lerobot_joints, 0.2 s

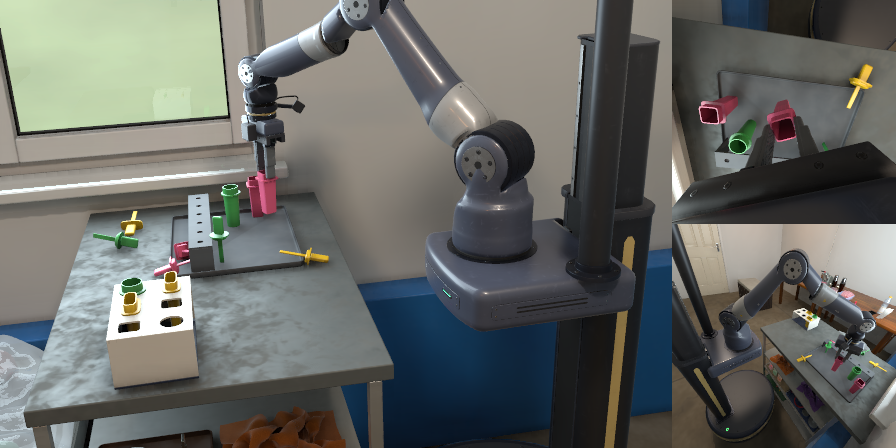R joints 50 50 62 0 68 108, 424 -428 158, 1 0 -100, -38 92 0, 30. Torso joints 519. Base. Camera 588 1259 683, -17 -92 -36, -98 20 -4
{"j1.pos": 49.7, "j2.pos": 49.6, "j3.pos": 61.8, "j4.pos": 0.2, "j5.pos": 68.3, "j6.pos": 107.7, "grip.pos": 27, "t1.pos": 518.6, "forward.pos": 0.0, "left.pos": 0.0, "turn_left.pos": 0.0}

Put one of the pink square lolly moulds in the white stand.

{"j1.pos": 44.8, "j2.pos": 46.0, "j3.pos": 66.1, "j4.pos": 0.2, "j5.pos": 67.5, "j6.pos": 106.2, "grip.pos": 19, "t1.pos": 518.5, "forward.pos": 0.0, "left.pos": 0.0, "turn_left.pos": 0.0}
